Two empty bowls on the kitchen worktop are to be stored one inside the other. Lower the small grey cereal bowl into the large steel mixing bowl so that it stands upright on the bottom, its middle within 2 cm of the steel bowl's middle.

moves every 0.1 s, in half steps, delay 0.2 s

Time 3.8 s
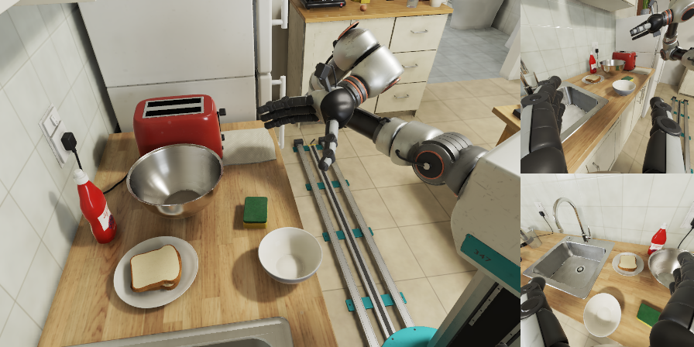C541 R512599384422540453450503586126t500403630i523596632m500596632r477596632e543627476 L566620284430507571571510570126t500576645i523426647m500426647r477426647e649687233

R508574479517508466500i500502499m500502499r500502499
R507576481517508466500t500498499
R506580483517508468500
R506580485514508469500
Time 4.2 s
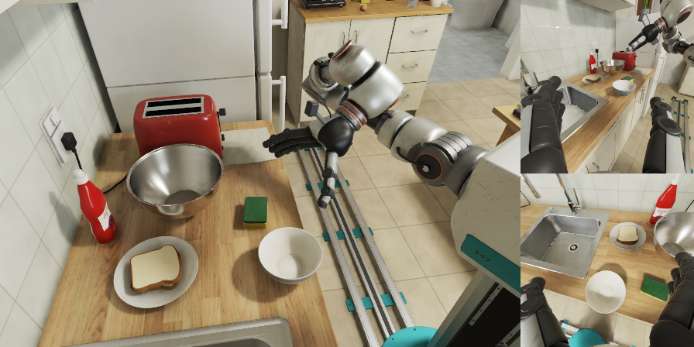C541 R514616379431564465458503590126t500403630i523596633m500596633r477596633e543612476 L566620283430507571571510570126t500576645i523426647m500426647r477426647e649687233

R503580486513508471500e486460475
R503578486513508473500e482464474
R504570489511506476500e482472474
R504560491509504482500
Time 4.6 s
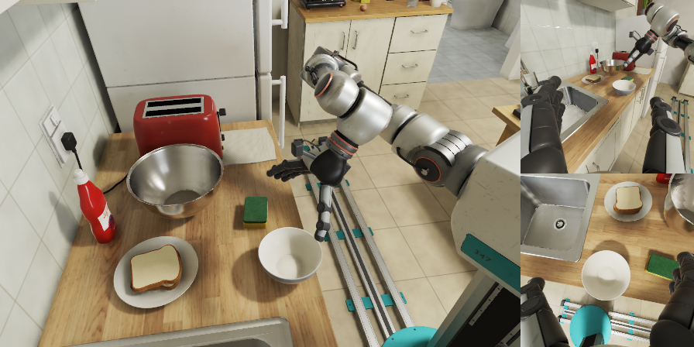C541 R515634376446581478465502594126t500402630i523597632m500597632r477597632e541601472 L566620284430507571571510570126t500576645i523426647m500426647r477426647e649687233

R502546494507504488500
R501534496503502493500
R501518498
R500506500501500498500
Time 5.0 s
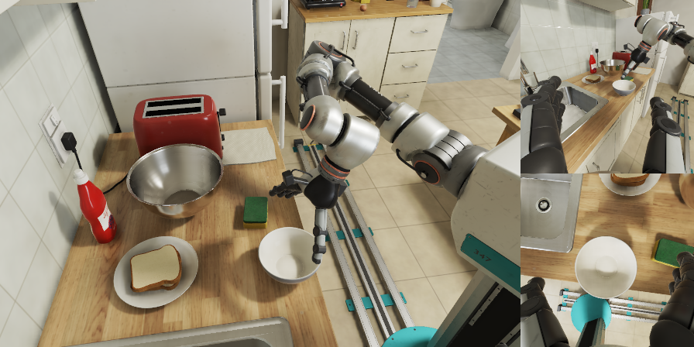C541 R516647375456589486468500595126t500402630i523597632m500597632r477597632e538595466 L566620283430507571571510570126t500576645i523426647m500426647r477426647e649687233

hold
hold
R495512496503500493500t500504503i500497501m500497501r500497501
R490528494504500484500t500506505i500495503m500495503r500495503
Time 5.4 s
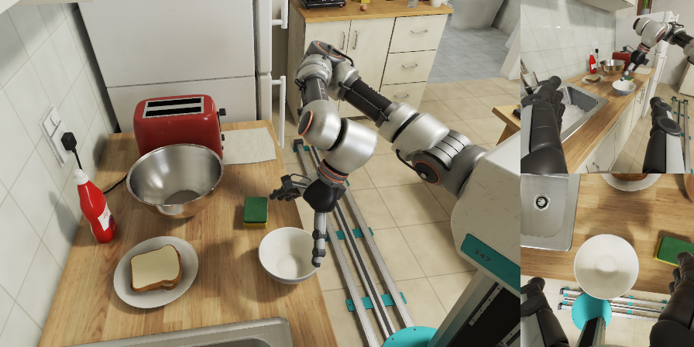C541 R516648374457589486468500595126t500402630i523597632m500597632r477597632e537595466 L566620284430507571571510570126t500576645i523426647m500426647r477426647e649687233

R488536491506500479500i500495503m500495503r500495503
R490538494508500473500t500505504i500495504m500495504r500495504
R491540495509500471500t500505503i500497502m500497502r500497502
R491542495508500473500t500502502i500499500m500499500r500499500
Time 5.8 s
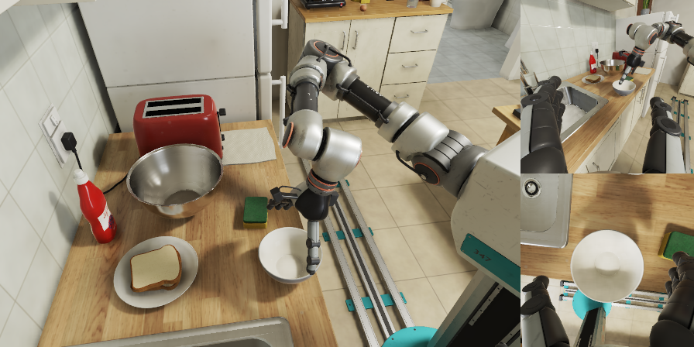C541 R514656373472595491469500595126t500408634i523591635m500591635r477591635e534593461 L566620283430507571571510570126t500576645i523426647m500426647r477426647e649687233

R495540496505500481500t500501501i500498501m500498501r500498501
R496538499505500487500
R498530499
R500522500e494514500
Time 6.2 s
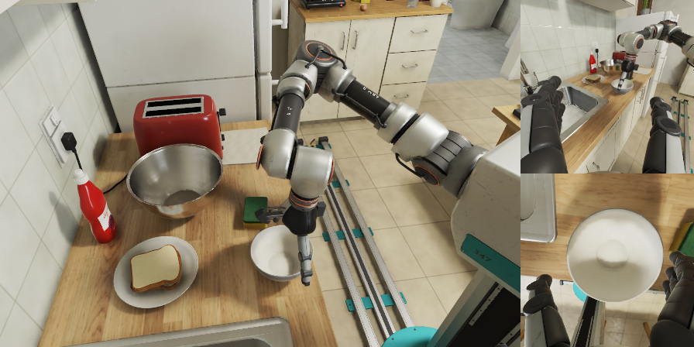C541 R514664372486599495469500595126t500410636i523589637m500589637r477589637e531592457 L566620283430507571571510570126t500576645i523426647m500426647r477426647e649687233

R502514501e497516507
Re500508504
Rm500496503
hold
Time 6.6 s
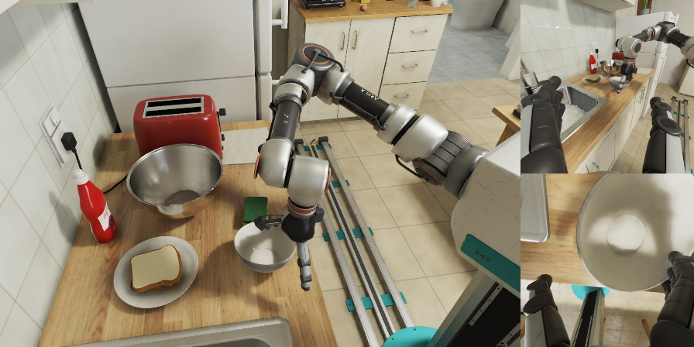C541 R514668372487599497469499595126t500410636i523588637m500591636r477589637e529593455 L566620284430507571571510570126t500576645i523426647m500426647r477426647e649687233

R498498499t500498498i500503498m500498501r500502499
R498484499
R497466501496498499500r500502498
R489454506r500501499
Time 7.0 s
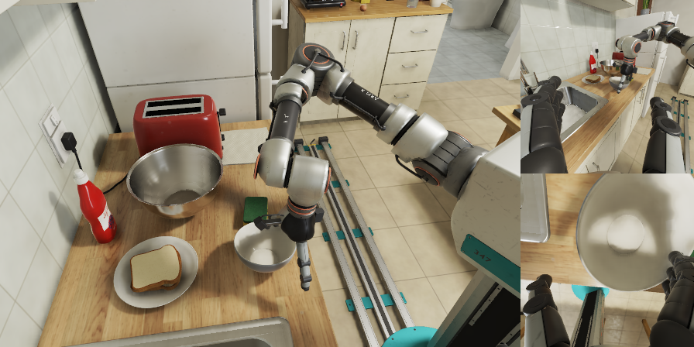C541 R513667372487599497469499595126t500409635i523589637m500590637r477590637e529593455 L566620283430507571571510570126t500576645i523426647m500426647r477426647e649687233

R479452511m500501499
R459468517m500502499
R445492522
R445516522
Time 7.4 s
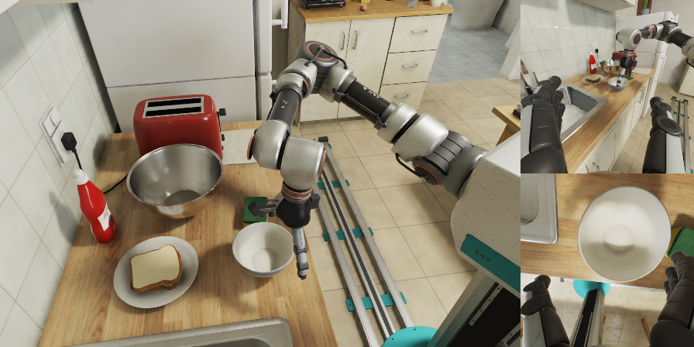C541 R510657374488599495468501595126t500408634i523591636m500589636r477591635e532592458 L566620284430507571571511570126t500576645i523426647m500426647r477426647e649687233

R454532519500500500500
R474540512
R492542503
R500534500
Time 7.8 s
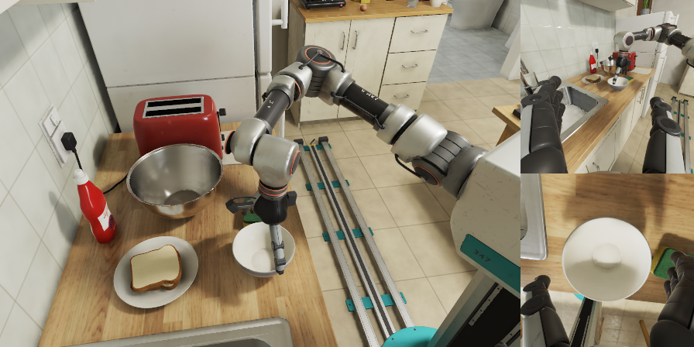C541 R499662378489599495468501595126t500408634i523591636m500591636r477591635e532596459 L566620284430507571571510570126t500576645i523426647m500426647r477426647e649687233

R501524498
R501514498
hold
hold
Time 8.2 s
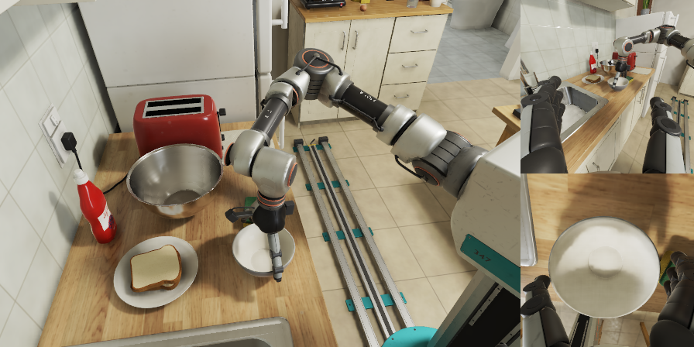C541 R499669378488599495468501595126t500408634i523591636m500591636r477591635e531597459 L566620283430507571571510570126t500576645i523426647m500426647r477426647e649687233

hold
R495496496i500499501m500498501r500499501
R491496490501502498500t500503502i500497501m500496502r500497501
R493498491t500501501i500497502m500498502r500497502
Rt500502501i500498501m500498501r500498501
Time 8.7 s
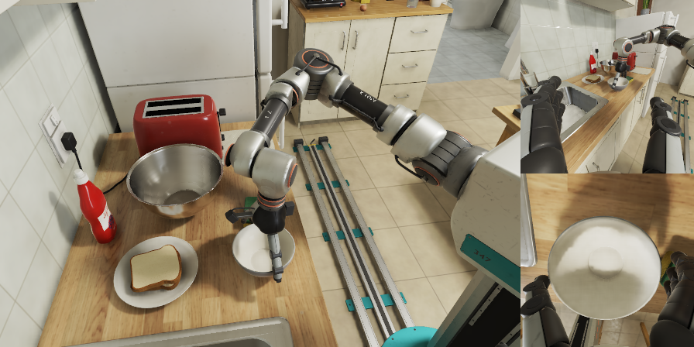C541 R498668378488599495468501595126t500408634i523591636m500591636r477591635e530597459 L566620284430507571571510570126t500576645i523426647m500426647r477426647e649687233

Rt500506504i500497502m500496502r500497502
Rt500500501i500501500m500499501r500501500
Rt500499500i500500501m500499501r500500501
Rt500504503i500497503m500497503r500497503
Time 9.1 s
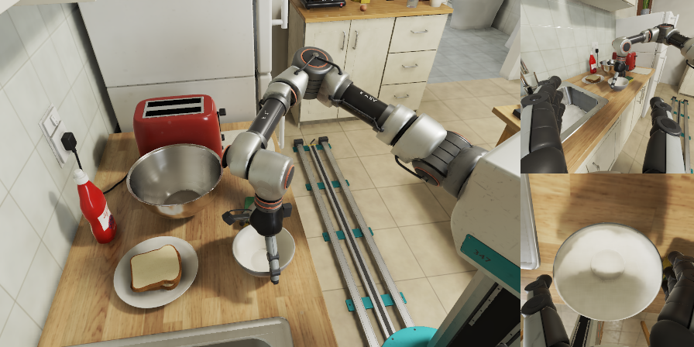C541 R497668377489599496469501595126t500410635i523588637m500587638r477588637e530596457 L566620283430507571571510570126t500576645i523426647m500426647r477426647e649687233

Rt500507505i500494504m500495504r500494504
Rt500506504i500493504m500495503r500493504
Rt500506504i500494504m500493504r500494504
Rt500502501i500495503m500498501r500495503
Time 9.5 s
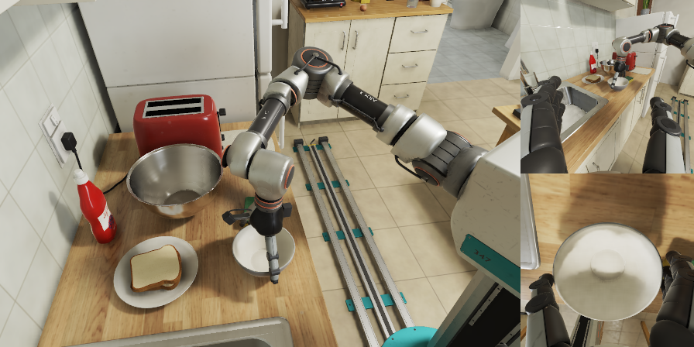C541 R497668377489599495469501595126t500413638i523586640m500585641r477586640e530596457 L566620283430507571571510570126t500576645i523426647m500426647r477426647e649687233

R500500500i500495503r500501500
Ri500494503r500501499
Ri500495503
Rt500505502i500499500m500496502r500495502
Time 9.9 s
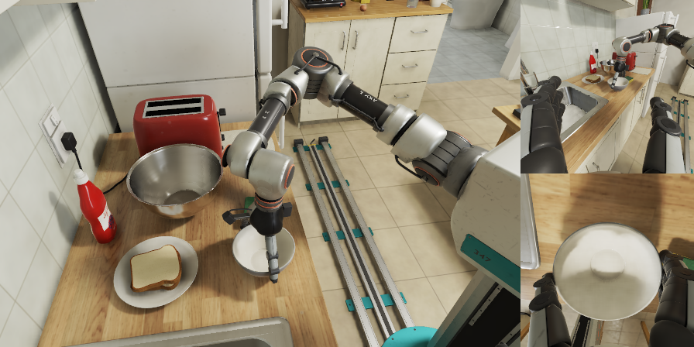C541 R497668377489599495469501595126t500415640i523579644m500583641r477583642e530596457 L566620284430507571571510570126t500576645i523426647m500426647r477426647e649687233

Rt500515506i500494502m500491504r500490504
Rt500524509i500488504m500486506r500486506
Rt500526510i500486505m500484507r500486506
Rm500484506
R500498500
R498488499t500526509
R497472497i500488504
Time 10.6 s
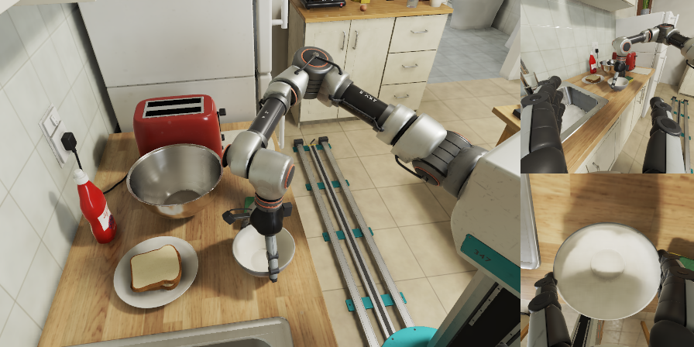C541 R497668377489599495469501595126t500417641i523576645m500581642r477580643e530596457 L566620284430507571571510570126t500576645i523426647m500426647r477426647e649687233

R498452499e504492501
R496434505502502501500e508490507
R487420512501508503500
R480412518500512500500
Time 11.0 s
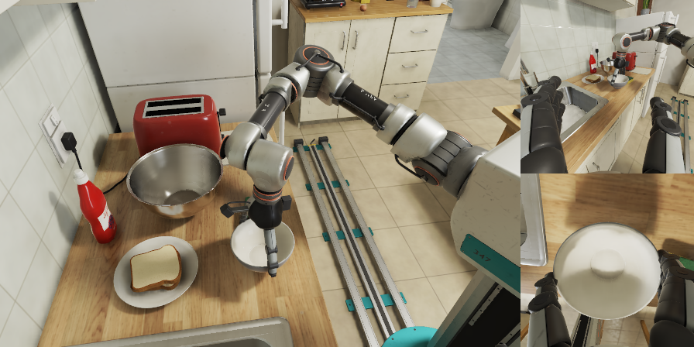C541 R497660377489599496469501595126t500418641i523576645m500581642r477580643e530595457 L566620283430507571571510570126t500576645i523426647m500426647r477426647e649687233

R467410530500514500500
R454414542500514500500
R441428553502516501500
R432442560502518501500
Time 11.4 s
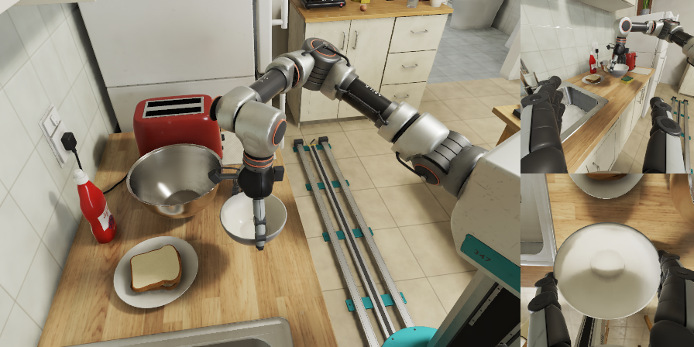C541 R491642382488599496478501597126t500418641i523576645m500581642r477580643e533591459 L566620283430507571571510570126t500576645i523426647m500426647r477426647e649687233

R426456566502520501500e502498501
R424466570502520501500
R421476573502520501500
R420484574502520501500
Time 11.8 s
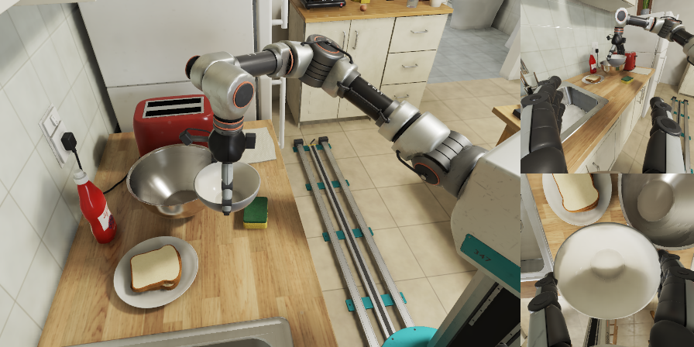C541 R476630396488599498491501600126t500418641i523576645m500581642r477580643e535589460 L566620283430507571571510570126t500576645i523426647m500426647r477426647e649687233

R421492573503518503500
R419496572503518503500
R422504569501516503500
R430510565501514503500
